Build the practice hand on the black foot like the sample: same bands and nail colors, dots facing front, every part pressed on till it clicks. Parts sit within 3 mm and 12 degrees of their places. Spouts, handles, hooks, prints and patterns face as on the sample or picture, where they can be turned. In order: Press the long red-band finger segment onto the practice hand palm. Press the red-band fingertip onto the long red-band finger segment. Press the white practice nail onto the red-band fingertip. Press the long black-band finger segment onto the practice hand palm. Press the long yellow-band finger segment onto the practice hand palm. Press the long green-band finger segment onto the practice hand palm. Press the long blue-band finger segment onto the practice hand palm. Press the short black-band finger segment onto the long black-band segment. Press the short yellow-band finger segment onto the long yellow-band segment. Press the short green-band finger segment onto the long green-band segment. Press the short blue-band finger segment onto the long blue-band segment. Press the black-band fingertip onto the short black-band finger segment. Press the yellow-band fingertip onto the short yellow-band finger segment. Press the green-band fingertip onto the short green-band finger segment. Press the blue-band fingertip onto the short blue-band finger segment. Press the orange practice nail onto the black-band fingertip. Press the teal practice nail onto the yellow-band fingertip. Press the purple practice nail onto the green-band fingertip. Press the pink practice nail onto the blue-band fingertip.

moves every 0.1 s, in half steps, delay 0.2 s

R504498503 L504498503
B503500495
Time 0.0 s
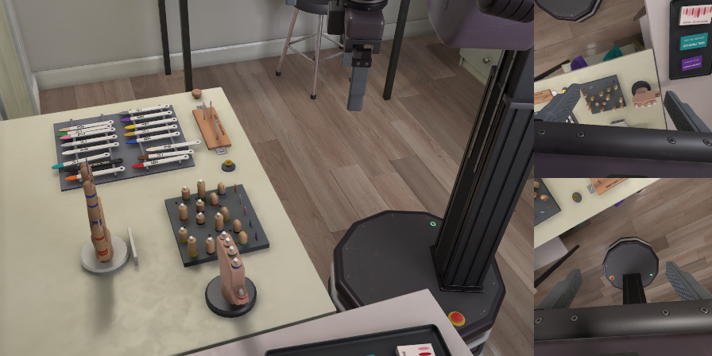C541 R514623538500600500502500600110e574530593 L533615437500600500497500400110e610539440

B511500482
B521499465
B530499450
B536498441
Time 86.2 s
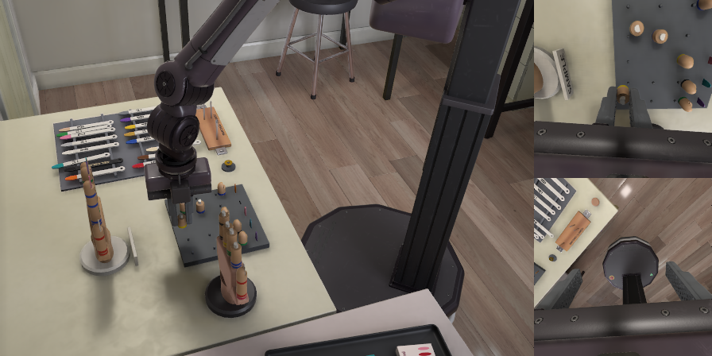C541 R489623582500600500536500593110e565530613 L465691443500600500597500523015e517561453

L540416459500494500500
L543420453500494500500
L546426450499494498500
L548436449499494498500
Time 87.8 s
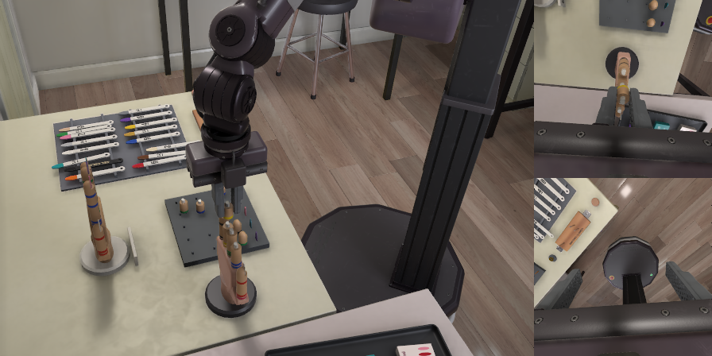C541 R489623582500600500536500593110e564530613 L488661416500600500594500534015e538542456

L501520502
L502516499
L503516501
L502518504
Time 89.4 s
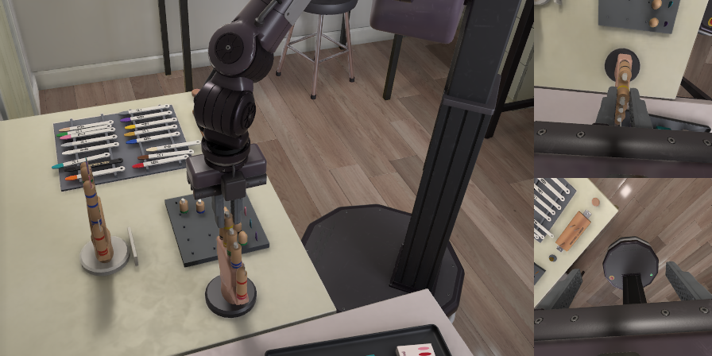C541 R489623582500600500536500593110e564530612 L488666415500600500594500535015e536545454

L502494504500500500513
hold
hold
hold
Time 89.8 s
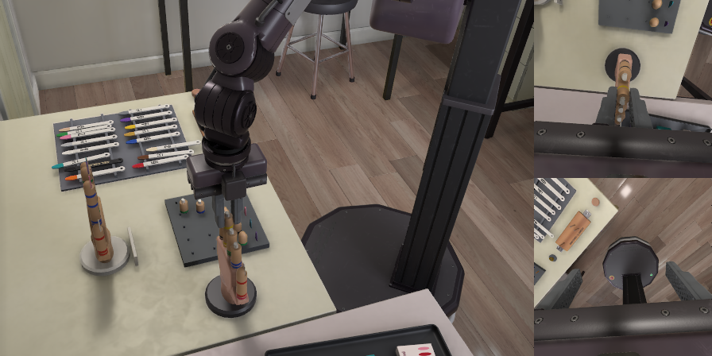C541 R489623582500600500536500593110e564530613 L488666415500600500594500535015e536545454

hold
hold
hold
hold
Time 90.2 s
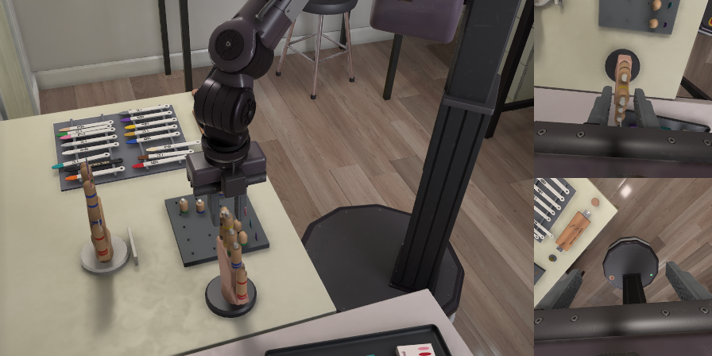C541 R489623582500600500536500593110e564530613 L488666416500600500594500535028e536545454

hold
L503482501
L502468504
L497466515500496500500
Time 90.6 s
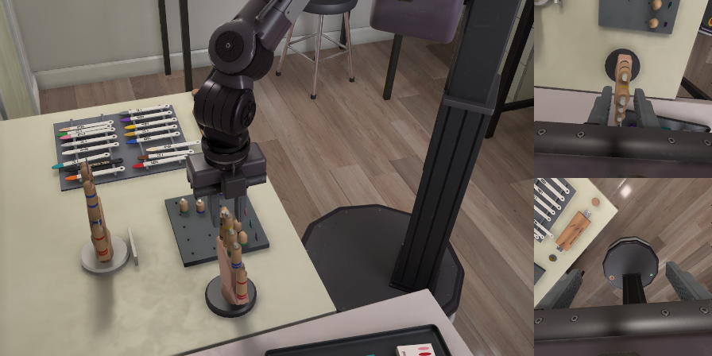C541 R489623582500600500536500593110e564530613 L488666416500600500594500535028e536545454

L489474528500492500500
L482492540500490500500e500500500
L475508549500488500500
L471524557500484500500
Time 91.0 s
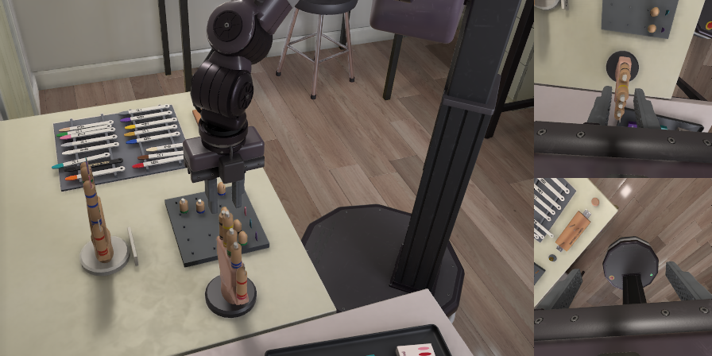C541 R489623582500600500536500593110e564530613 L486659420500600500592500539028e539541457

L468536561500482500500
L468546566500482500500
L467554568500482500500
L466558569501482502500
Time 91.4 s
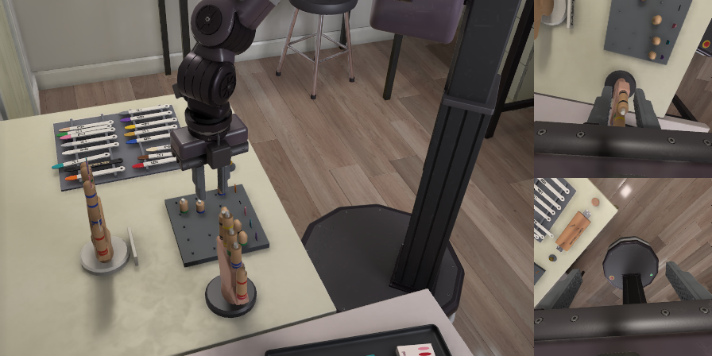C541 R489623582500600500536500593110e564530613 L479666432500600500587500550028e534546454

L466560569501482502500
L467562566500482500500
L469560563500484500500
L472556559501484502500
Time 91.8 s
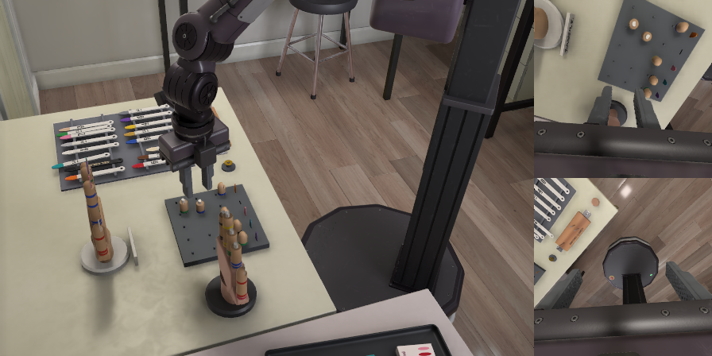C541 R489623582500600500536500593110e564530613 L471680448500600500579500562028e524557450

L475550553499486503500
L482542543498490501500
L485530532500492500500
L494516519
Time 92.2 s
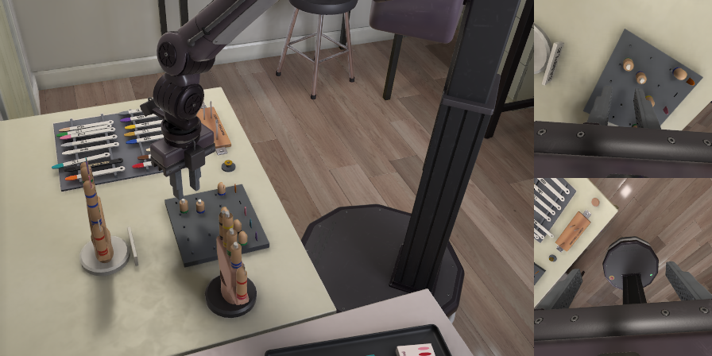C541 R489623582500600500536500593110e565530613 L465692460500600500571500570028e516568449

L501502506501498502500
L503498501
hold
hold
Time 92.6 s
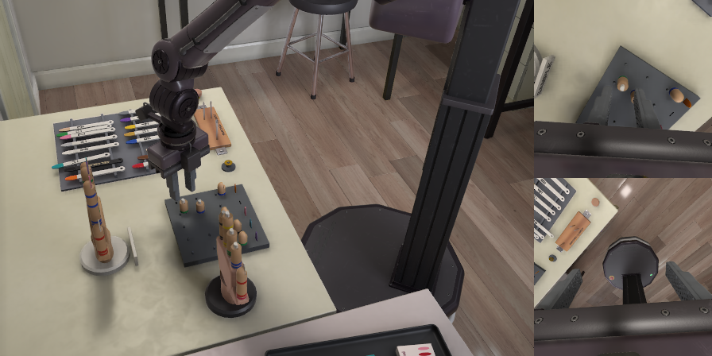C541 R489623582500600500536500593110e565530613 L463696463500600500569500572028e514571450

L503508501
L503520501
L502530499
L502532499
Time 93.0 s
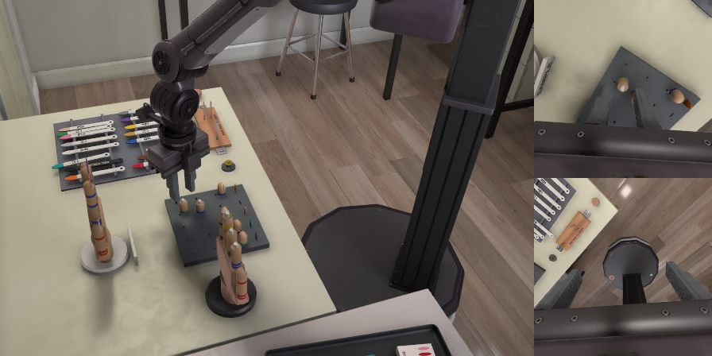C541 R489623582500600500536500593110e565530613 L463698463500600500569500573028e513572450

L504528500
L504518503
L503508501
hold
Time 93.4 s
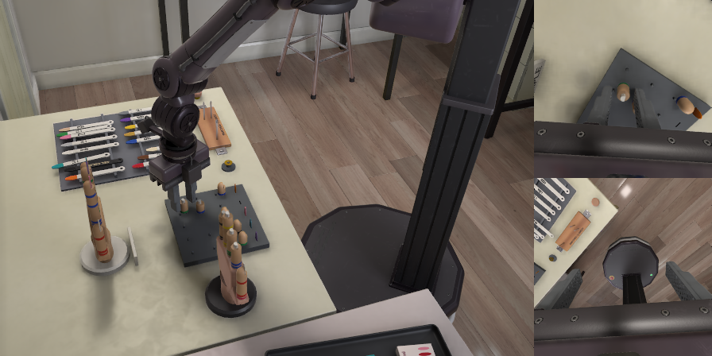C541 R489623582500600500536500593110e565530613 L463704463500600500569500572028e510576450

hold
L503496501500500500472
hold
hold
hold
